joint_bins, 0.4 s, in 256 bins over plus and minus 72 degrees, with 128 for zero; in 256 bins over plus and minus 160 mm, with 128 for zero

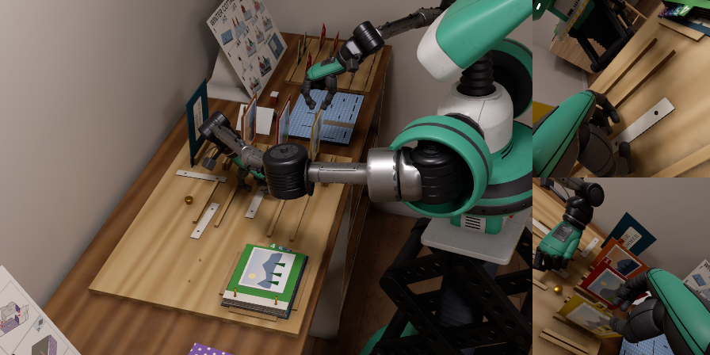R joints 106 57 -88 131 66 -75 63, 449 -102 1022, 3 0 -100, 97 25 3, 14, tips 15 32 124, 24 62 125, 6 61 125, -10 40 66, -21 39 59. L joints 85 18 -91 50 116 -99 -137, 517 88 833, 4 -17 -98, 97 24 0, 18, tips 17 -24 107, 17 -70 108, 6 -44 74, -10 -40 66, -21 -39 60. Torso joints 240. Base. Camera -207 1284 1923, 41 -69 -60, -86 -51 0

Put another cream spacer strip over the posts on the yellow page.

122 128 124 129 118 132 131 38 128 128 128 128 128 128 128 128 128 128 128 128 128 128 128 128 126 123 125 131 130 125 50 128 128 128 128 128 128 128 128 128 128 128 128 128 128 128 127 128 128 128
